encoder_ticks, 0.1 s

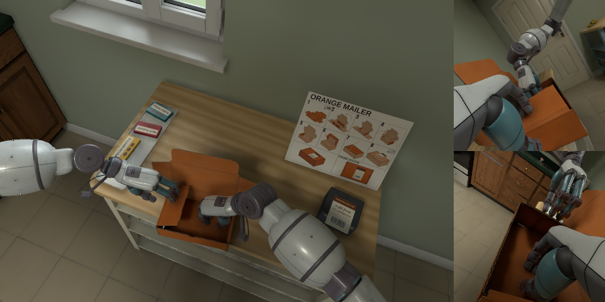R joints 80 45 -77 108 84 -55 -32, 592 -38 844, 0 -1 -100, 6 100 -1, 19, tips 21 38 154, 30 78 155, 6 78 155. L joints 82 67 -82 115 123 -29 -63, 580 137 919, 10 -40 -91, -21 89 -41, 55, tips 21 -20 153, 30 -93 154, 6 -97 155. Torso joints 485. Base. Camera 224 -156 1823, 55 15 -82, 34 -94 6
2953,2558,1177,3279,3000,1424,1687,19,21,38,154,30,78,155,6,78,155,2981,2807,1116,3357,3450,1714,1334,55,21,-20,153,30,-93,154,6,-97,155,485,0,0,2048

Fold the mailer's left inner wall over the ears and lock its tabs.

2944,2558,1175,3273,3001,1434,1674,21,22,38,154,31,80,155,6,78,155,3029,2785,1068,3357,3381,1726,1414,57,22,-20,153,30,-100,154,6,-96,155,484,0,0,2048
